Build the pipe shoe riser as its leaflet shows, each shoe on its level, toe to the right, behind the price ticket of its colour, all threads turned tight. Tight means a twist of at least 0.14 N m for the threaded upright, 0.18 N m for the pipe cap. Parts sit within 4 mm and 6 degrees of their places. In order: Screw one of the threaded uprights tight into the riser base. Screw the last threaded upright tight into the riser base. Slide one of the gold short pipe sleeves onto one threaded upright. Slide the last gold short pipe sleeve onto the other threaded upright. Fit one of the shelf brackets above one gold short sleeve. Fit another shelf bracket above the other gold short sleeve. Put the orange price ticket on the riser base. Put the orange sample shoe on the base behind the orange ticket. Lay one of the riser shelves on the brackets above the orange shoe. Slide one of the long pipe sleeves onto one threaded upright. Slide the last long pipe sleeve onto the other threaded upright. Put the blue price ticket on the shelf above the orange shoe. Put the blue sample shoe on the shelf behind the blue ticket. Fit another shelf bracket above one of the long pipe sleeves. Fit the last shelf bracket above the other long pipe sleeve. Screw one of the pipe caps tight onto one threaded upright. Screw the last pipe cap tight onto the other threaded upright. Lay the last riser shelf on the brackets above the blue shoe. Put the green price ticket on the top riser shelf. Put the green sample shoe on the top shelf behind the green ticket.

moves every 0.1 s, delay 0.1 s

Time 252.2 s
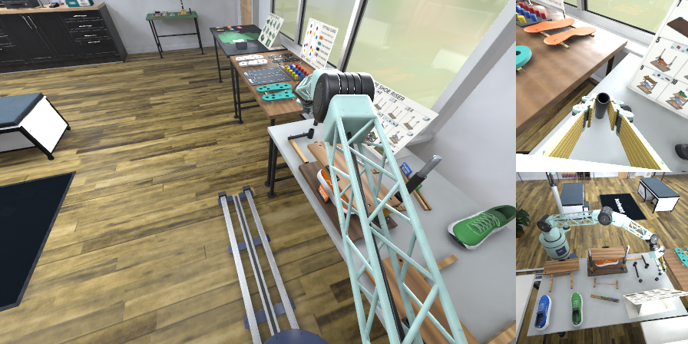C547 R593657521547571553574500433027e552553367 E537548

R500478499
R500466493500501500500
R501462485499503500500
R503460473499504500500
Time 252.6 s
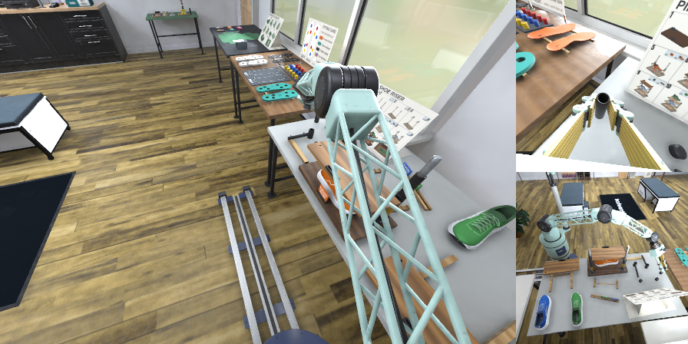C547 R593649520548570553574500433027e551547365 E537548

R504460465499505500500
R505460460499506500500
R505461460497507501500
R505460460497508501500
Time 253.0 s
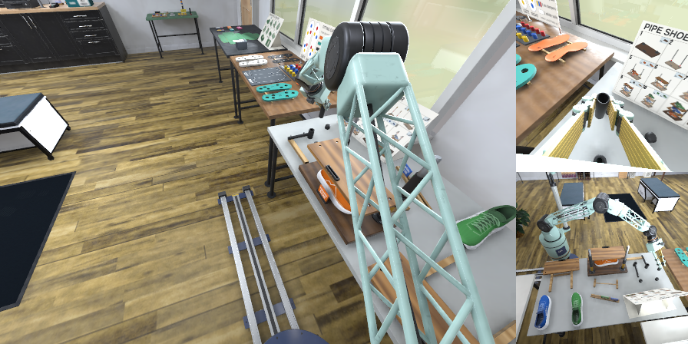C547 R594633507550569552571501429027e551524356 E537548

R505461461497508500500
R505461461498507500500
R505461461498507500500
R506461461498507500500
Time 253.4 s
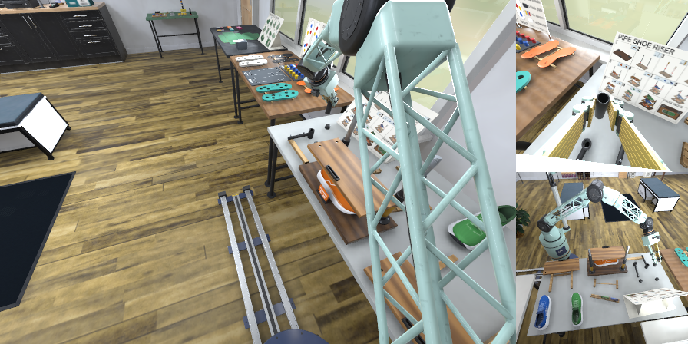C547 R596617490554570547565501424027e550505345 E537548

R505461461498507500500
R505461461498508500500
R505460462498508500500
R505461462498508500500
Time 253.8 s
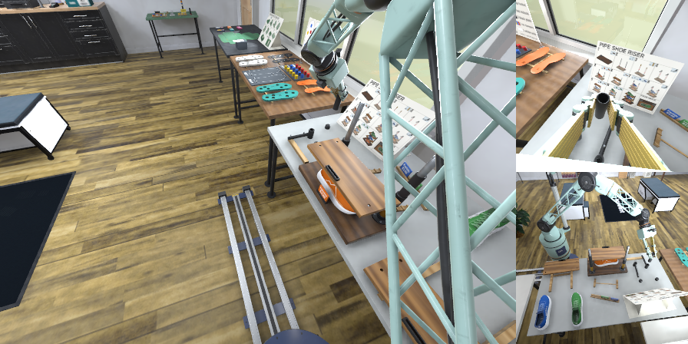C547 R598601474558570542558501419027e549488333 E537548

R505461462498509500500
R505460462498510500500
R506460462498511500500
R506460462498512500500
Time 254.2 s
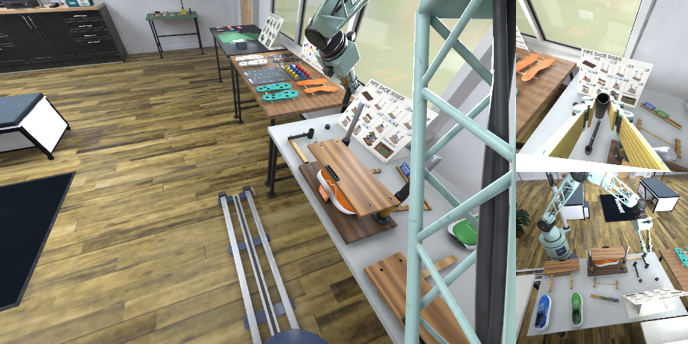C547 R600584458562570536549501413027e549475321 E537548

R506460464498513500500
R506460466499516500500
R507461470499518499500
R506468473498519499500
